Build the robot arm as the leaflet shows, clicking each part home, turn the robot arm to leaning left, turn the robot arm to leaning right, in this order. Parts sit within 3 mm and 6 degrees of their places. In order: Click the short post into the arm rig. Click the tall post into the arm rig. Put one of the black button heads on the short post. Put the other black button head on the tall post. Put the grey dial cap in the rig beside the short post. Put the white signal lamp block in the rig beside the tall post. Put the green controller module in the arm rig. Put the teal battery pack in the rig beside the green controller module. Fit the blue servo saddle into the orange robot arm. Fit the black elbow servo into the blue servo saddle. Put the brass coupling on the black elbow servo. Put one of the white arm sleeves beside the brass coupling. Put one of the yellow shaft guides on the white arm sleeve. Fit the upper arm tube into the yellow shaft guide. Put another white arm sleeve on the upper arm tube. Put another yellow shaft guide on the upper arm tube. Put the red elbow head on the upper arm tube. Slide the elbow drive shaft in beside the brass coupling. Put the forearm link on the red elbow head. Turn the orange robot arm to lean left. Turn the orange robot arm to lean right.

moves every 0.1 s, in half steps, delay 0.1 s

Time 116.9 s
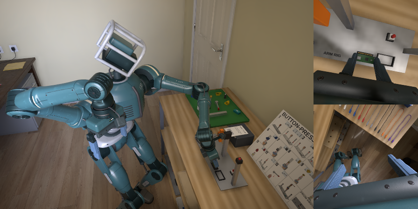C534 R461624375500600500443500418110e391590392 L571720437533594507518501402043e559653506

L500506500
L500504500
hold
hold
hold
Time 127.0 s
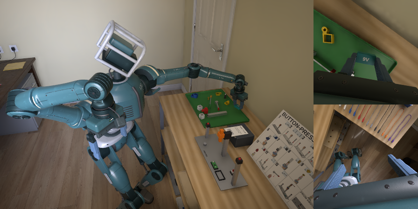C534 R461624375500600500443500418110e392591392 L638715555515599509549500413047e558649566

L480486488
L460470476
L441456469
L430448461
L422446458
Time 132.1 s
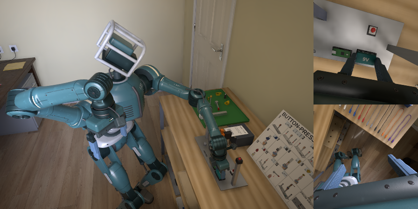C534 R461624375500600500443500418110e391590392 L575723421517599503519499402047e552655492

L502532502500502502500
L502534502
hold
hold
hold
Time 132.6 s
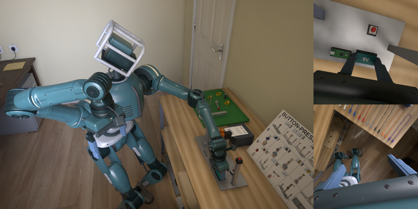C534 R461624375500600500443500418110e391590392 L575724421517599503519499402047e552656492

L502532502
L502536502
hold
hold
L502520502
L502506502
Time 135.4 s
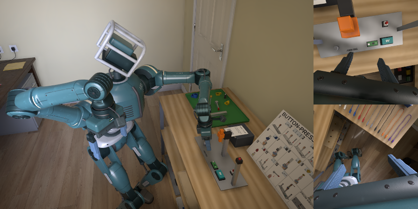C534 R461624375500600500443500418110e392591392 L562696448520598494477499403064e564639525

L473468595502536498500
L481472596500536500500
L488474599500536500500
L498480603500536498500
L508484603500538498500
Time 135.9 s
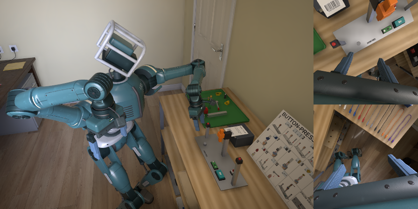C534 R461624375500600500443500418110e392591392 L556686477519597486443499418064e559637562

L517488600500536498500
L522490602500536498500
L524492602500536500500
L525494600500536500500
L525496600498536498500
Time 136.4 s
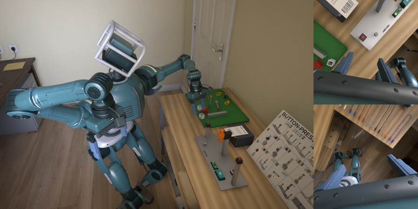C534 R461624375500600500443500418110e392591392 L560683505514597479418499442064e538642592

L523500600498536498500
L521508599500536500500e414522550
L519516601500536500500
L517522599498536498500
L513528598498536498500
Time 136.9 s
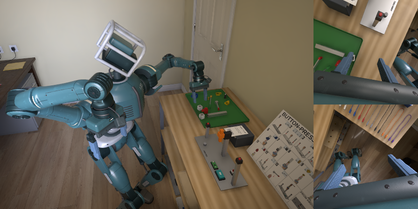C534 R461624375500600500443500418110e391590392 L566684530508596473405499470064e519647605

L513532598500536500500e444514518
L511536595500536500500e457516511
L511538595498538500500
L511538597498538500500
L511536599500538500500
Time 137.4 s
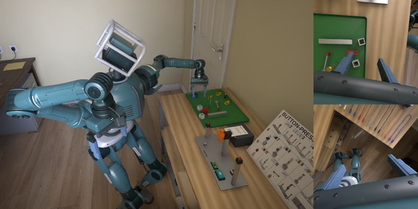C534 R461624375500600500443500418110e391590392 L569695560497595469400500507064e503650609

L511536595500536500500e500504500
L511538597500536500500e504506499
L511538597498538500500e517498497
L511536595498538502500e525494494
L511538597500538502500e534496492
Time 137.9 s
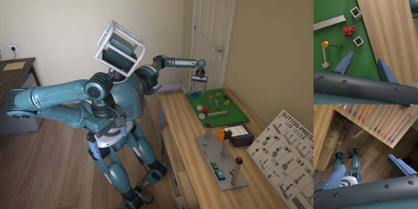C534 R461624375500600500443500418110e391590392 L571705587486594469409500541064e505650609

L511536595500532500500e538496491
L512536594500522500500e537496488
L511530583502512500500e539498487
L509524563
L507514538502502498500
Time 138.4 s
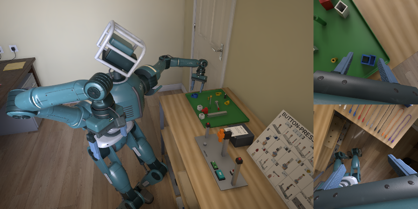C534 R461624375500600500443500418110e392591392 L574713610479594472419500559064e514650606

L503506515
hold
hold
hold
L495522493
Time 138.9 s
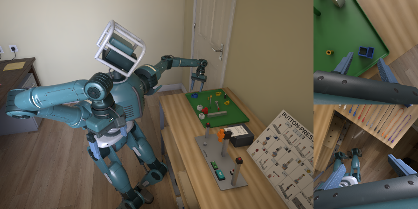C534 R461624375500600500443500418110e391590392 L574715615479594473420500560064e516649605

L490542488498500500500
L490542490
L492534490
L494526491
L495520493
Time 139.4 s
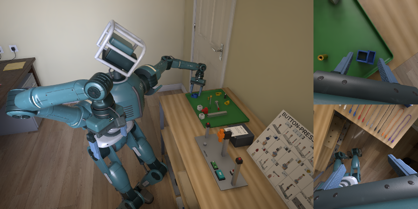C534 R461624375500600500443500418110e391590392 L572725612479594472420500560064e515650606

L499512496
hold
hold
L500498500500498500460
L500500500500498500460
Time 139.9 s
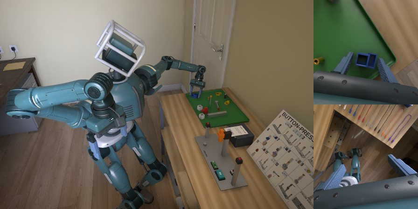C534 R461624375500600500443500418110e391590392 L572727612480594472420500559064e516650606

L500500502500500500460
L500500500500502500460
L500500500500500500490
L500500500500500500490
L500496500500500500490
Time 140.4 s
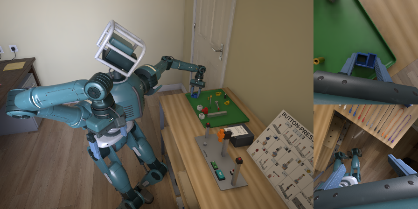C534 R461624375500600500443500418110e391590392 L572727612480594472419500559047e515650606

L500480500
L500462500
L498454500e485500505
L498456500e483502505
L500472500500500500500
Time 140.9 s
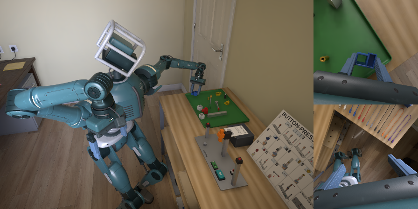C534 R461624375500600500443500418110e391590392 L572718612480594472419501559047e512650607

hold
hold
hold
hold
hold
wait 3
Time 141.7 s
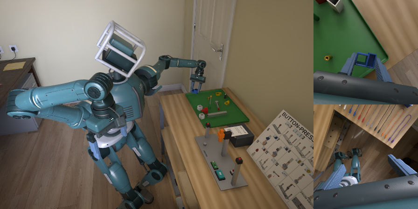C534 R461624375500600500443500418110e392591392 L572716612480594472419500559047e512650607

L496488475500496500500
L495474446500492500500
L493462426500488500500
L494454411500486500500
L491452403500484500500e475504506
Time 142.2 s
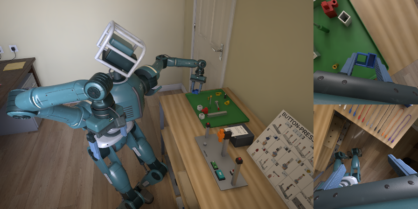C534 R461624375500600500443500418110e392591392 L571710599482594471415500553047e507649609

L491452401498484500500e483510503
L493450401498484500500
L493450403498484502500
L492450399498484502500
L491450401498484500500
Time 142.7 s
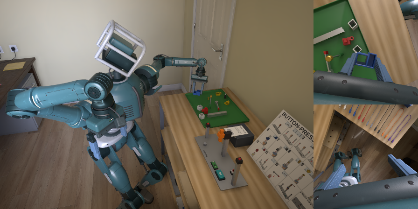C534 R461624375500600500443500418110e391590392 L569696572486594469408500540047e504649609

L494450399498484500500e528500493
L496452400498484500500e539500489
L498454398500484500500e550494484
L500456398500484500500e556486482
L504460399498484502500e564488473
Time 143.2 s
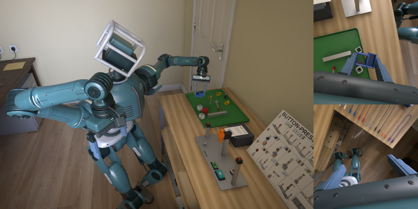C534 R461624375500600500443500418110e392590392 L568683544492594468403500526047e513648607

L508462396498484502500
L515466395498484500500
L515468395498484500500
L515468395498484500500
L516468397500484500500
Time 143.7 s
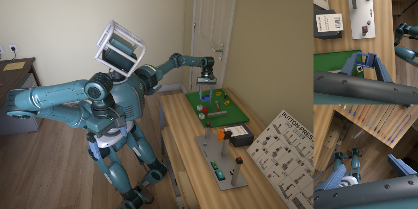C534 R461624375500600500443500418110e391590392 L571673513496594466400500510047e537642593

L517470395500484500500
L513474395498486500500
L511482392498484498500
L511494392498484500500e549472417
L509506392498484500500e544478414
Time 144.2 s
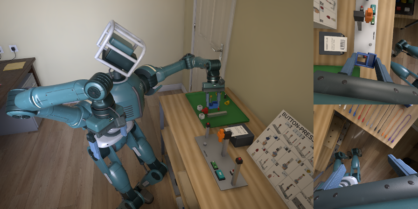C534 R461624375500600500443500418110e391590392 L575667486501594466400500496047e552637576

L505514391500484500500e538482411
L502522397500486500500e532490412
L503524401498486498500e526498413
L502522419498490498500e517498430
L502518441498494500500
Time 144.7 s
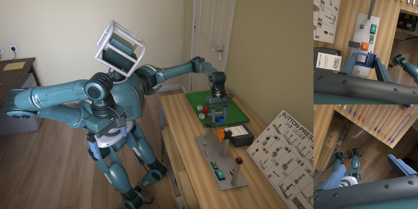C534 R461624375500600500443500418110e391590392 L576672458505594467401500483047e562633551

L501510472
L501504492500498500500
hold
hold
hold
hold
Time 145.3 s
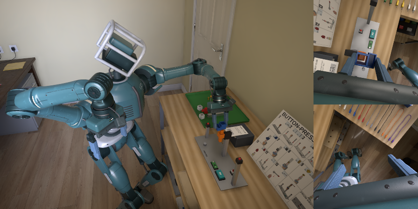C534 R461624375500600500443500418110e391590392 L576673452506594467402500480047e563633544

L500500502
L502500502
hold
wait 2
L500514500
L498528498500502500500
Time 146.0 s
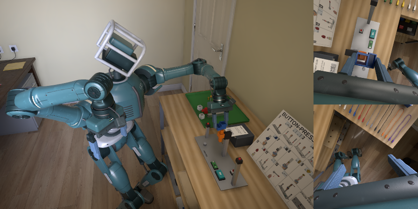C534 R461624375500600500443500418110e391590392 L576673452506594467402500480047e563633544

L498534500
L500528500
L500520500
L500510500
hold
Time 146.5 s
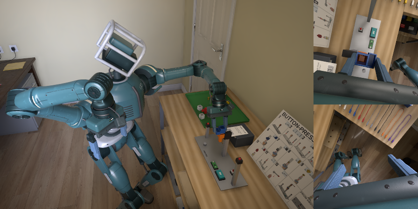C534 R461624375500600500443500418110e391590392 L576681452506594467402500481047e564636545

hold
hold
L500504500
L500508500
L500514498500498500500
L500520498
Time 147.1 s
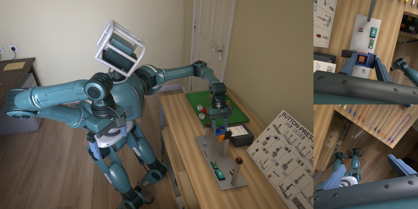C534 R461624375500600500443500418110e391590392 L576682452506594466402500481047e564636545

L500528500502500502500
L500532500
L500532500
hold
hold
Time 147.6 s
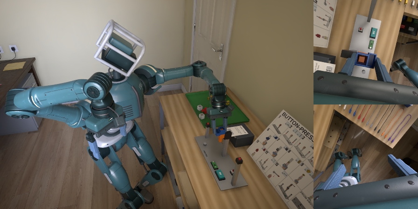C534 R461624375500600500443500418110e391590392 L576682452506594466402499481046e564637545

L500518500
L500506500502500500500
L500502500
L500498500
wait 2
L500498500500500498510
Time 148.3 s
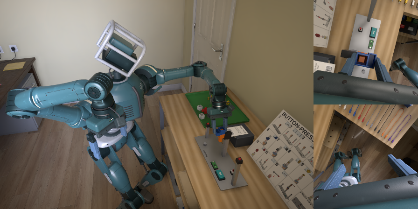C534 R461624375500600500443500418110e391590392 L576682452505594466402498481046e564637545

hold
hold
hold
L499492504
L498476510
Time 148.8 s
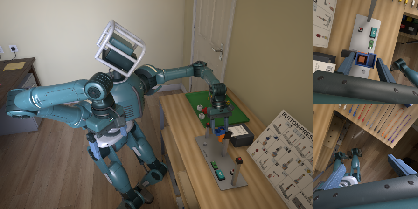C534 R461624375500600500443500418110e391590392 L576681452506594466402499481056e564636545

L497458516500500502500
L496444520
L499452518
L498478510
L500496502
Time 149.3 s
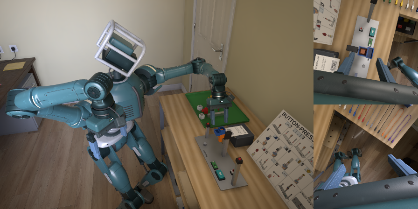C534 R461624375500600500443500418110e391590392 L576670456505594466402498481056e563633548

hold
hold
hold
hold
L500502498
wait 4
L501500496 B498501500
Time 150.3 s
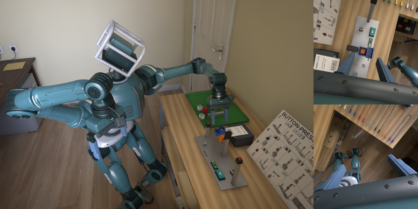C534 R461624375500600500443500418110e391590392 L576671456505594466402498481056e563633548

L502500490 B497503500
L500500488 B495504500
L502500486 B494506500
L504500480e501492484 B493507500
L504500478 B492508500
